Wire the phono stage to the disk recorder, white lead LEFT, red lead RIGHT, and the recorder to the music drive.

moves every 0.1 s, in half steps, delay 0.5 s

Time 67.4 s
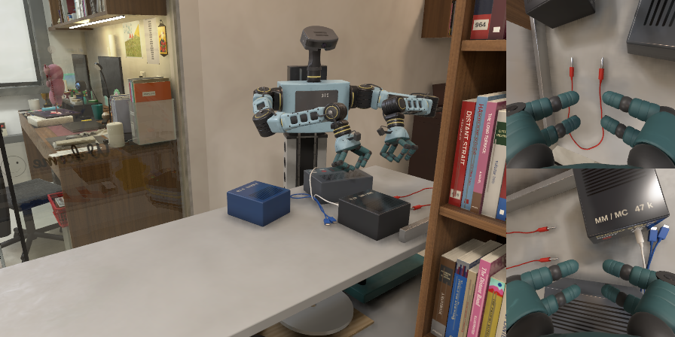C518 R588610574530589467409517463027t519479609i519521609m481521609r481479609e512577639 L633609597501589454453542578026t519521609i519479609m481479609r481521609e685569677

hold
L498508499506500501500
L499518496513500501500
L499536488523500501500
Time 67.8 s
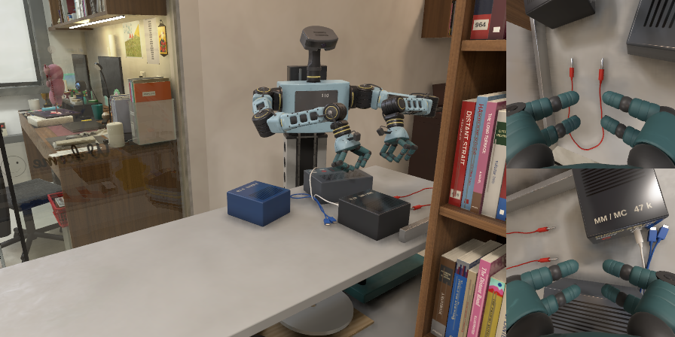C518 R588609575530589467409517463027t519479609i519521609m481521609r481479609e512577639 L633609597501589454453542578026t519521609i519479609m481479609r481521609e685569677

L500548484531500499500
L497558480535500500500
L497560480537500501500
L497564480539500501500
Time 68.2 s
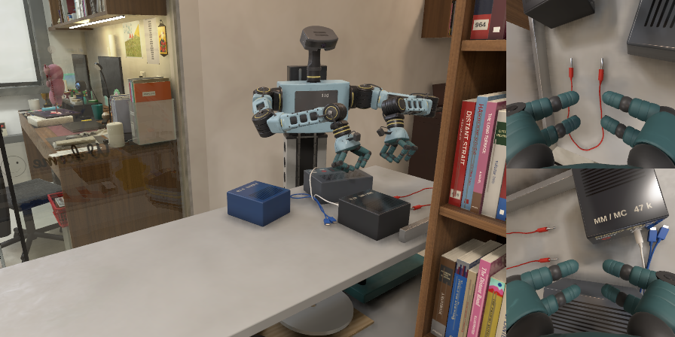C518 R588609574531589467409517463027t519479609i519521609m481521609r481479609e512577639 L633610597501589455453540579026t519521609i519479609m481479609r481521609e685569677

L499566480539500501500
L498572484533500500500
L499576488525500500500
L499570494514500499500
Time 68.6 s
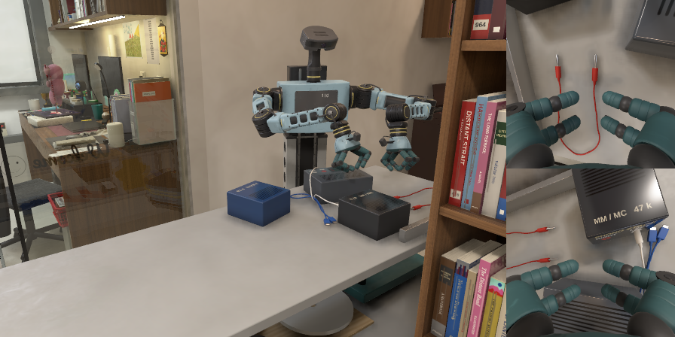C518 R588610574530589467409517463027t519479609i519521609m481521609r481479609e512577639 L633621593500597476453522586026t519521609i519479609m481479609r481521609e678571668

L500556498
L499544502
L500534502
L499522502
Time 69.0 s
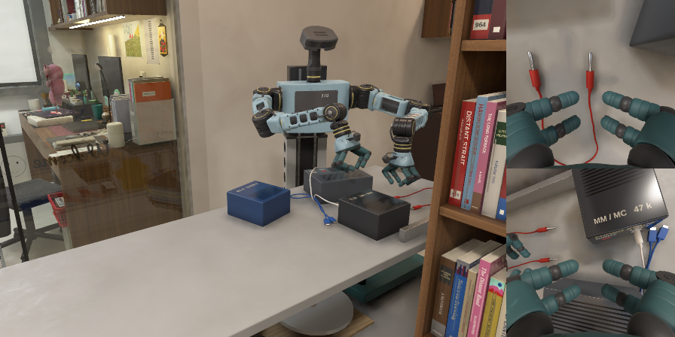C518 R588610574530589467409517463027t519479609i519521609m481521609r481479609e512577639 L633632591500600496453504588026t519521609i519479609m481479609r481521609e670574662

hold
Lm500499500
hold
hold
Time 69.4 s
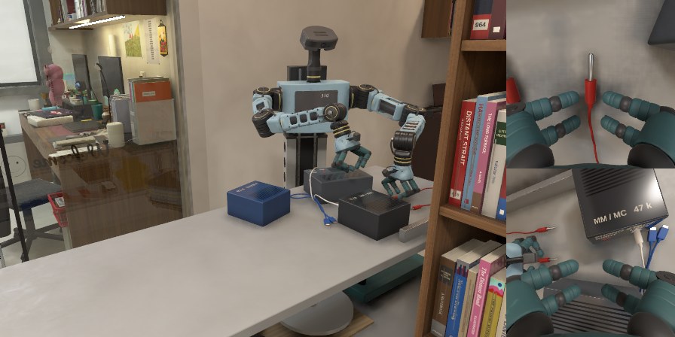C518 R588609574531589467409517463027t519479609i519521609m481521609r481479609e512577639 L633643590500600500453500588026t519521609i519479609m481479609r481521609e665579659

Lt500495500i500505500m500505500r500495500
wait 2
Lt500496501i500504501m500504501r500496501
Lt500496501i500504501m500504501r500496501
Lt500496501i500504501m500504501r500496501
